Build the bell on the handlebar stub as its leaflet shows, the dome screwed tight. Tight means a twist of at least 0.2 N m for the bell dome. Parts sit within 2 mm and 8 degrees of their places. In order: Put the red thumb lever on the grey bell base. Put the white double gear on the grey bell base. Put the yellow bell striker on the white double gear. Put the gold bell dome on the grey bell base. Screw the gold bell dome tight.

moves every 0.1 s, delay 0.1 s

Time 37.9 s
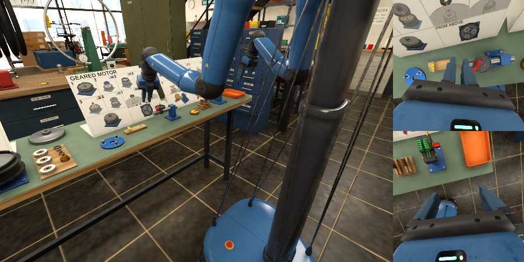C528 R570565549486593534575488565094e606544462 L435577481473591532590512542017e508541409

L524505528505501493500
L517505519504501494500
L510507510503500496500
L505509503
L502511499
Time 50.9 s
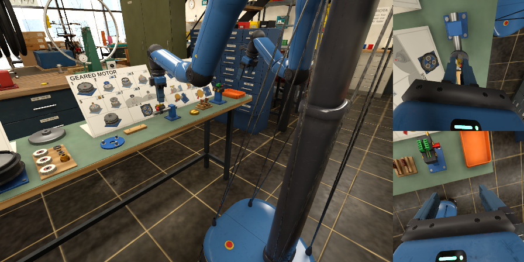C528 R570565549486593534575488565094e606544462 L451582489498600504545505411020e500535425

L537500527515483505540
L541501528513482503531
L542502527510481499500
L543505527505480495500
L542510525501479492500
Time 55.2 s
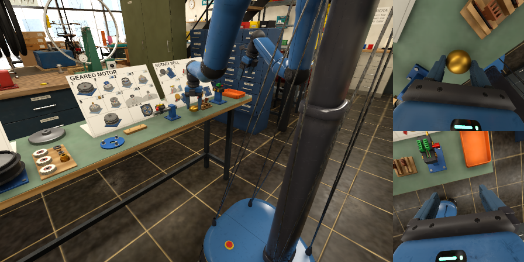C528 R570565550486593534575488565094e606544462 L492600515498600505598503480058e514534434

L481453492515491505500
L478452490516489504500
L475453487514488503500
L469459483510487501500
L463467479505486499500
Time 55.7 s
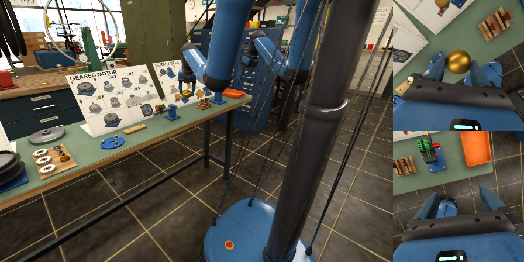C528 R570565549486593534575488565094e606544462 L480574509488595530599512501058e515540419

L458479474499484496500
L456491470493483494500
L455502468488482492500
L457510469486483492500
L468519475486486492500
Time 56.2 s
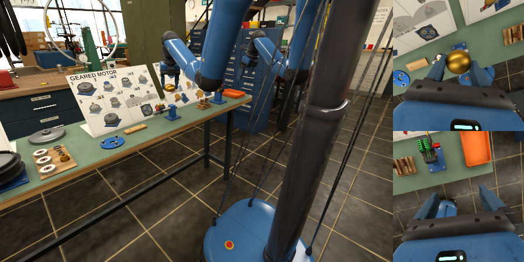C528 R570565549486593534575488565094e606544462 L459568495490598520596505528058e507538421

L480525482488489492500
L490523490492493494500
L496517496496497497500
L500509499
hold
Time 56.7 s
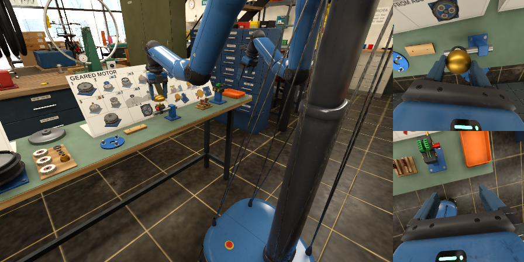C528 R570565549486593534575488565094e606544462 L449580487500600500590500544058e499534426

hold
hold
hold
L500503500
L500506499
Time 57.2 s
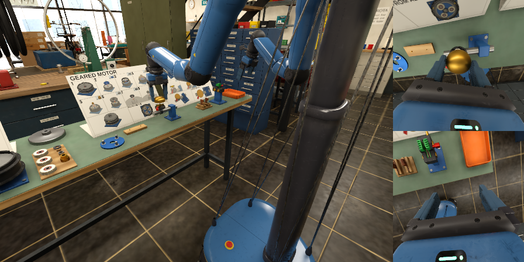C528 R570565549486593534575488565094e606544462 L449580487500600500590500544058e499534426

L501508499
L500508500
L500508500
L500506500
L500505500
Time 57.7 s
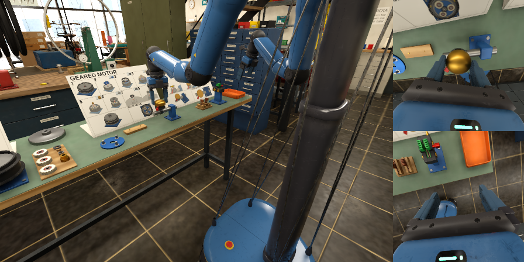C528 R570565549486593534575488565094e606544462 L449584487500600500590500544058e499534425

L500504500500503501500
L500502500500523500500
L500500500500544500500
L500500500500553500500
L500500500500554500500
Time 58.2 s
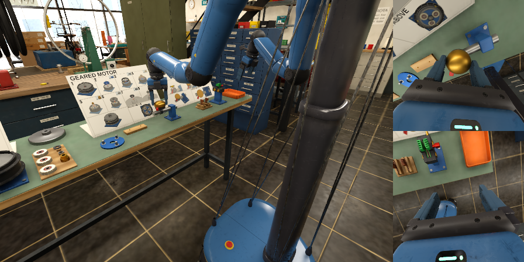C528 R570565549486593534575488565094e606544462 L449586487500600500600500491058e499534425

L500500500500554500500
L501500500500554500500
L501500500500554500500
L501500500500555500500
L501500500500555500500
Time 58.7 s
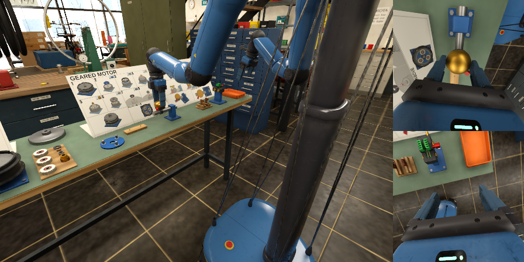C528 R570565549486593534575488565094e606544462 L449586487500600500543500410058e499534425

L501500500500555500500
L501500500500555500500
L501500499500554500500
L501500499500554500500
L501500499500555500500
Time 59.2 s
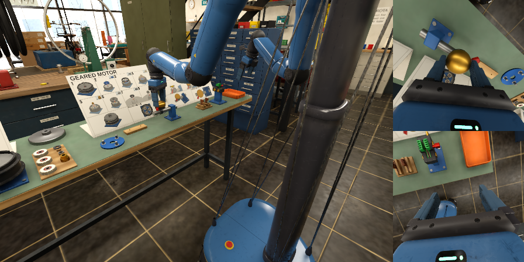C528 R570565549486593534575488565094e606544462 L449586487500600500444500417058e499534425

L501500499500555500500
L501500499500554500500
L501500499500554500500
L501500499499554500500
L500500499499555500500
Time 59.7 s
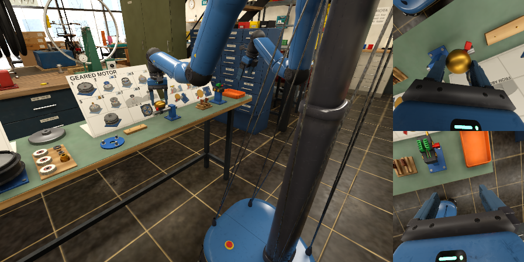C528 R570565549486593534575488565094e606544462 L449586487500600500400500496058e499534425

L500500499500555500500
L500500499500554500500
L500500499500554500500
L500500499500555500500
L500500499500555500500
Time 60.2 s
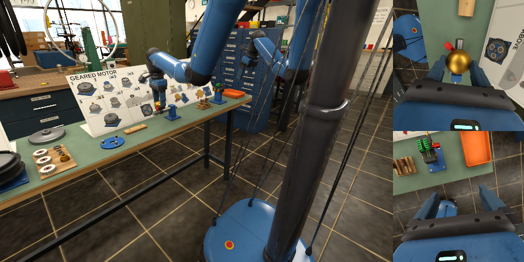C528 R570565549486593534575488565094e606544462 L449586487500600500456500590058e499534425

L500500499500554500500
L500500499500554500500
L500500500500554500500
L500500500500551500500
L500500500500532500500
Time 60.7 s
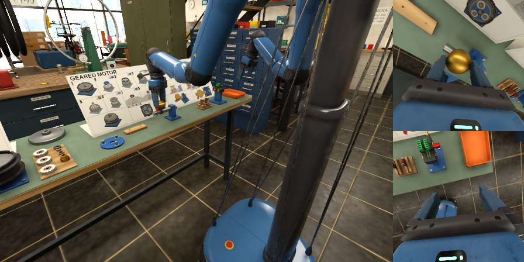C528 R570565549486593534575488565094e606544462 L449586487500600500545500590058e499534425

hold
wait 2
L500500500500500500510
L500500500500496500500
L500500500500477500500
L500500500500456500500
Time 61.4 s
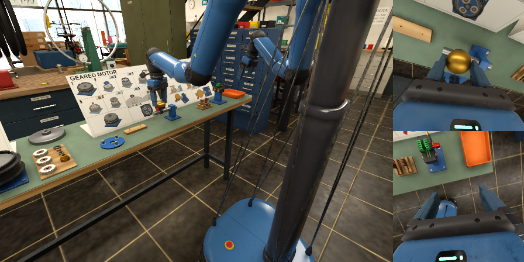C528 R570565549486593534575488565094e606544462 L449586487500600500558500581058e499534425

L500500500500447500500
L500500500500446500500
L500500500500445500500
L500500499500445500500
L500500499500446500500
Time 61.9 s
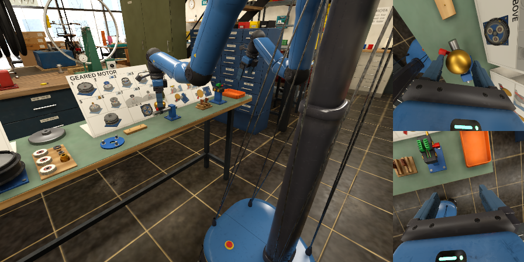C528 R570565549486593534575488565094e606544462 L449586487500600500468500595068e499534425

L500499500500446500500
L500499500500446500500
L500500500500446500500
L500500500499445500500
L500500500500445500500
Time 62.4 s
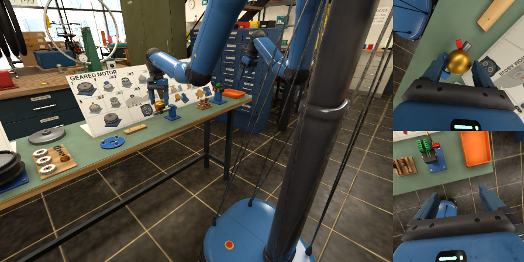C528 R570565549486593534575488565094e606544462 L449586487500600500402500521068e499534425

L500499500500446500500
L501500500500446500500
L500500500500445500500
L500500500500446500500
L500499500500446500500
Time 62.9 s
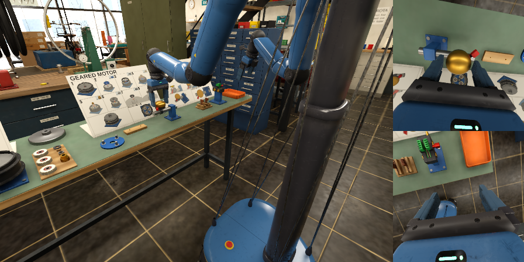C528 R570565549486593534575488565094e606544462 L449586487500600500441500419068e499534425

L500499500500446500500
L500500500501446500500
L500500500501445500500
L500500499500445500500
L500499500500446500500
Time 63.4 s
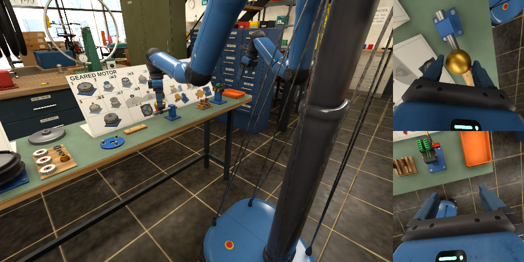C528 R570565549486593534575488565094e606544462 L449586487500600500539500408068e499534425

L501500500500446500500
L500500500500446500500
L500500500500446500500
L500499500500445500500
L500500500500445500500
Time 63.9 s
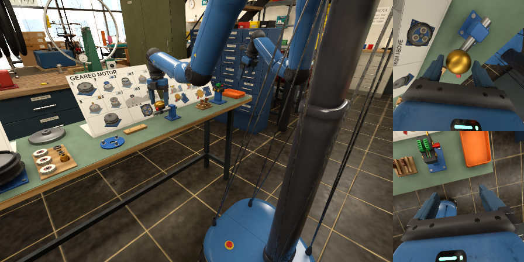C528 R570565549486593534575488565094e606544462 L449586487500600500599500487068e499534425

L500500500500449500482
L500500499500469500500
L500499500500489500500
hold
hold
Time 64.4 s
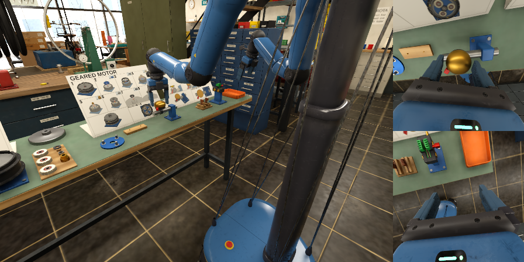C528 R570565549486593534575488565094e606544462 L449586487500600500589500545065e499534425

hold
hold
hold
L500500499500523500500
L500500499500546500500
L500500499500554500500
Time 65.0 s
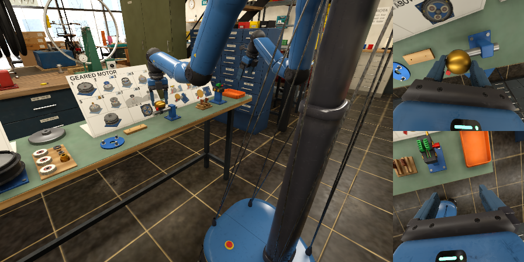C528 R570565549486593534575488565094e606544462 L449586487500600500599500512058e499534425

L500500499500554500500
L500500499500554500500
L500500500500555500500
L500500500500555500500
L500500500500554500500
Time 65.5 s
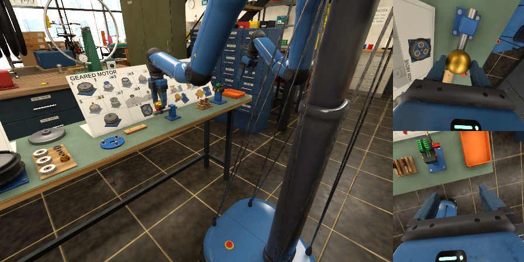C528 R570565549486593534575488565094e606544462 L449586487500600500561500421058e499534425

L500500499500554500500
L500500500500555500500
L500500500500555500500
L500500500500555500500
L500500500500554500500
